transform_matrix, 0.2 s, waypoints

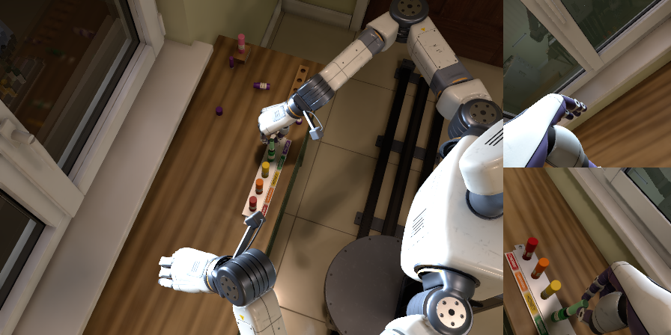R 527 -150 902, 0 0 -100, 87 50 0, 1, tips 15 36 124, 16 60 125, 7 45 63, -10 42 56, -22 42 51. L 539 307 1171, 0 0 -100, -100 0 0, 96, tips 15 12 123, 21 -106 124, 4 -106 125, -13 -107 122, -28 -104 102. Base. Camera 380 467 2144, 13 -38 -92, -94 -33 1
right matrix: -0.501 0.865 0.002 0.527 0.865 0.501 0.001 -0.150 0.000 0.003 -1.000 0.902; gripper: 0.001; thumb: 0.015 0.036 0.124; index: 0.016 0.060 0.125; middle: 0.007 0.045 0.063; ring: -0.010 0.042 0.056; little: -0.022 0.042 0.051
left matrix: 0.001 -1.000 -0.001 0.539 -1.000 -0.001 0.000 0.307 0.000 0.001 -1.000 1.171; gripper: 0.096; thumb: 0.015 0.012 0.123; index: 0.021 -0.106 0.124; middle: 0.004 -0.106 0.125; ring: -0.013 -0.107 0.122; little: -0.028 -0.104 0.102
base: 0.000 0.000 0.000

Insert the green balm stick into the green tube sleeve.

right matrix: -0.502 0.865 -0.001 0.526 0.865 0.502 0.002 -0.151 0.002 0.000 -1.000 0.902; gripper: 0.000; thumb: 0.017 0.050 0.120; index: 0.019 0.047 0.120; ring: -0.010 0.042 0.057; little: -0.021 0.042 0.050
